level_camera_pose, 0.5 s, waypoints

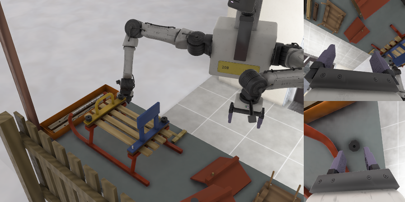R -201 1235 1566, -19 96 21, 75 0 66, 49. L 333 793 888, 0 100 0, -95 0 31, 94. Base. Camera 1298, -1 62 79, 100 2 0
R450809641481596521575500566049 L583698472500600500405500531094 B500500500

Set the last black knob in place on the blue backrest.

R448819643482596521576500565049 L583699472
